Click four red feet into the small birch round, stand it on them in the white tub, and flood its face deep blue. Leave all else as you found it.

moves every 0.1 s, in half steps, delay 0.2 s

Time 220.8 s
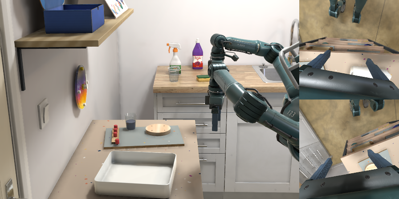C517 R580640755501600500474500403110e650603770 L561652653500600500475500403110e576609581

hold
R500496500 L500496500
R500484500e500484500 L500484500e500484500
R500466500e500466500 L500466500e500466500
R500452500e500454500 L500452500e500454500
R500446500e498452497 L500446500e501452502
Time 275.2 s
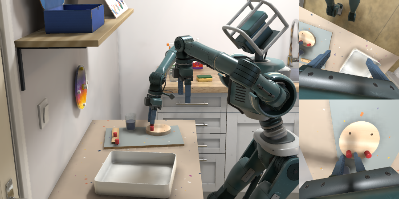C517 R499682748489599497527500404028e540602811 L531627665500600500515500401110e578588609

hold
hold
hold
hold
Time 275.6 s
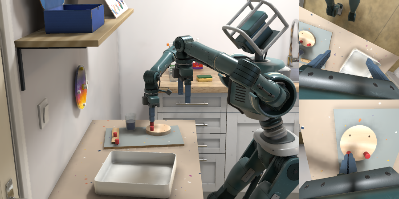C517 R500680748500600500527500404000e539602808 L531627666500600500515500401110e578589609

R496506501
R494512500
R494516498
R498518499
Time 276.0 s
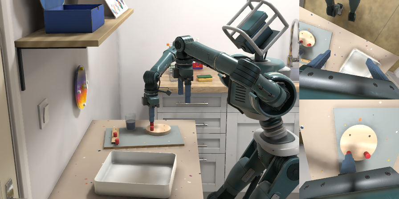C517 R500681748500600500526500404000e539602808 L531627665500600500515500401110e578589609

R498520499
hold
hold
R498528499
R498534499
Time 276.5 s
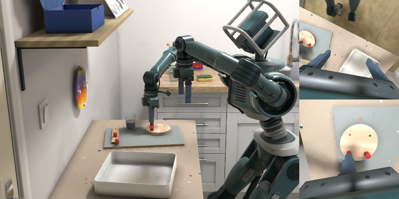C517 R500681748500600500526500404000e538603808 L531627666500600500515500401110e578588609

R498540499
R498546499
hold
hold
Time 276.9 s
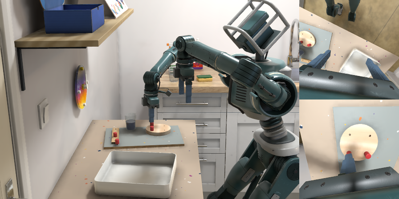C517 R500681748499600500526500404000e538603808 L531626666500600500515500401110e578588609

hold
hold
R498532499
R498518499
R498504499
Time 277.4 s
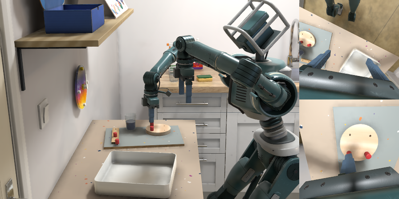C517 R500681748500600500526500404000e538603808 L531626665500600500515500401110e578589609

R498490499
R498480499
R500472500
R499464497e507478498
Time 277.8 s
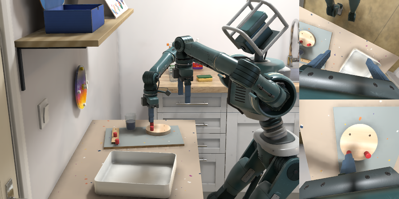C517 R499680748500600500526500404000e538603808 L530627665500600500515500401110e578589609

R492456493499498502534
R470458482498498506500
R449470469497498510500
R425486453496496513500
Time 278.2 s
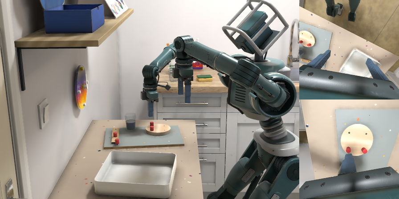C517 R498672747499600500527500404003e540599808 L531627665500600500515500401110e578589609

R411496444495496515500
R404500440494496517500
R402500439494496519500e474518424
R402500439494496519500
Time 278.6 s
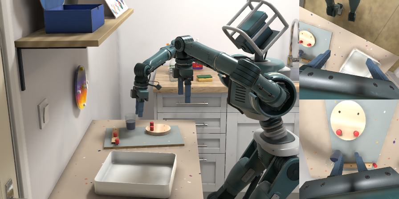C517 R482669737490599496529500404034e535600798 L531627665500600500515500401110e578589609

R405502442494496519500
R417510450494496517500
R433518460495496515500
R457532476
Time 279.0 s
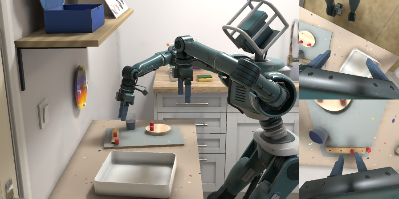C517 R462669725478597492532499405034e530606782 L531627665500600500515500401110e578588609

R478542489
R492536498
R498526499499500502500
R500512500
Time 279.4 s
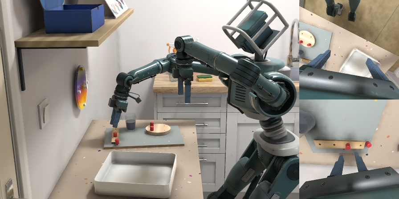C517 R455676721473596490534500406034e529613772 L531627665500600500515500401110e578588609

hold
hold
hold
R500510500
R500520500500500500493
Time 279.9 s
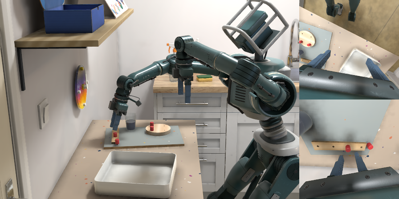C517 R455678721472596490534500406034e528615772 L531627665500600500515500401110e578588609

R500532500
R498536499
R500532500
R500522500
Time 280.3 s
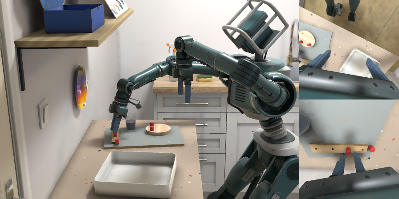C517 R455683721472596490534500406027e528616772 L531627665500600500515500401110e578588609

R500510500
hold
hold
R500500500500500500473
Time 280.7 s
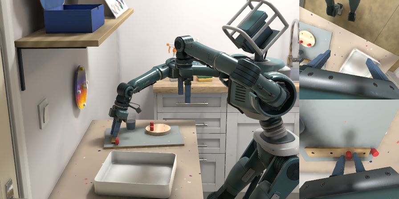C517 R455687721472596490534500406027e528619772 L531627665500600500515500401110e578588609

hold
hold
hold
hold
hold
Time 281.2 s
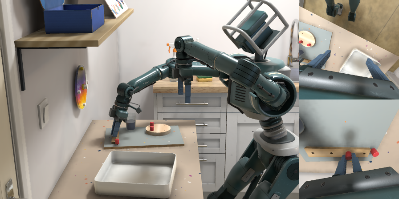C517 R455687721472596490534500406017e528619772 L531627665500600500515500401110e578588609

R500490500
R500478500
R502462501
R508452501
R528454505
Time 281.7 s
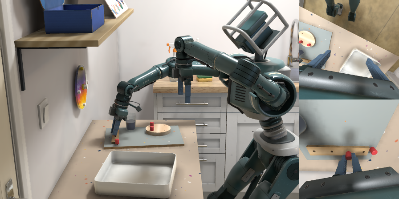C517 R455684721472596490534500406016e528618772 L531627665500600500515500401110e578588609

R551464510e511446552
R580478519
R602490522
R612496523
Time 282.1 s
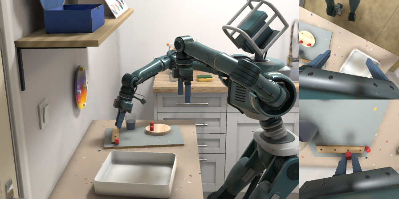C517 R462676722472595490534500406016e529610778 L531627665500600500515500401110e578588609

R613498522
R613496522
R612498523503500499500e531462548
R610498523e531464541
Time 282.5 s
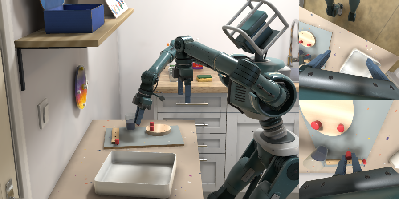C517 R485674727472595489534499406016e534600794 L531627665500600500515500401110e578588609

R605502521e526474536
R585512517e517486526
R559522513
R530524505
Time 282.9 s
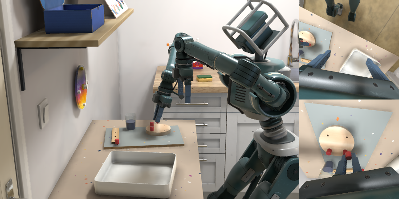C517 R507674731472595490534500406016e540593803 L531627665500600500515500401110e578589609

R510520501
R502514501
hold
R500502500
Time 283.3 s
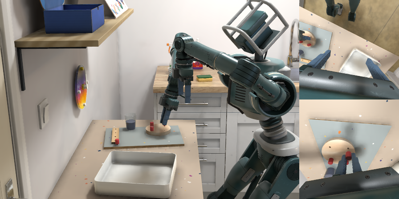C517 R513679733473596490534500406016e541593805 L531627665500600500515500401110e578588609

hold
hold
R498508499
R499516497
R501522498
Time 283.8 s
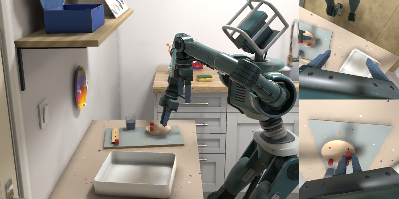C517 R513679733472596490534500406016e540594804 L531627665500600500515500401110e578588609

R501520498
R500518500
R498514499
hold
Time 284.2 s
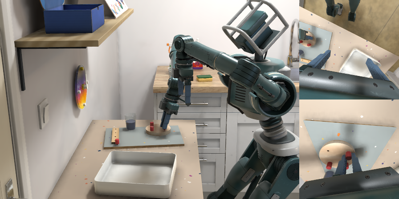C517 R513683732472596490534500406016e539596803 L531627665500600500515500401110e578588609

R500502500
hold
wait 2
R500502500500500500512
hold
